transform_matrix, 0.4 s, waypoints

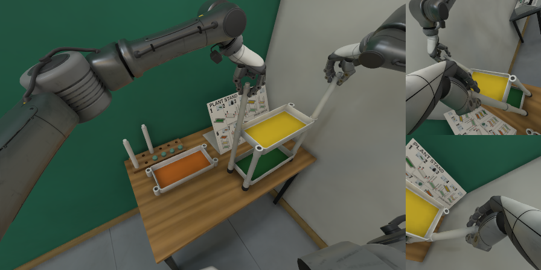R 562 -634 478, 4 -37 -93, 100 6 2, 13, tips 16 35 133, 27 64 135, 6 65 135, -11 47 61. L 577 -289 477, 17 -7 -98, 32 95 -1, 12, tips 16 -36 133, 26 -62 134, 6 -67 134, -12 -46 60. Base. Head -15 45. Camera 130 -22 775, 68 -18 -71, -26 -97 0
right matrix: -0.048 0.998 0.041 0.562 0.929 0.060 -0.366 -0.634 -0.368 0.020 -0.930 0.478; gripper: 0.013; thumb: 0.016 0.035 0.133; index: 0.027 0.064 0.135; middle: 0.006 0.065 0.135; ring: -0.011 0.047 0.061
left matrix: -0.931 0.322 0.174 0.577 0.314 0.947 -0.069 -0.289 -0.187 -0.009 -0.982 0.477; gripper: 0.012; thumb: 0.016 -0.036 0.133; index: 0.026 -0.062 0.134; middle: 0.006 -0.067 0.134; ring: -0.012 -0.046 0.060
base: 0.000 0.000 0.000
head: -0.263 0.786

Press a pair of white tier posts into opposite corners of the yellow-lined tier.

right matrix: -0.053 0.998 0.035 0.564 0.928 0.063 -0.367 -0.636 -0.368 0.013 -0.930 0.483; gripper: 0.000; thumb: 0.021 0.067 0.120; index: 0.023 0.048 0.128; middle: 0.006 0.050 0.127; ring: -0.011 0.046 0.061
left matrix: -0.932 0.322 0.166 0.579 0.317 0.947 -0.058 -0.290 -0.176 -0.001 -0.984 0.482; gripper: 0.000; thumb: 0.020 -0.069 0.118; index: 0.023 -0.048 0.129; middle: 0.006 -0.052 0.128
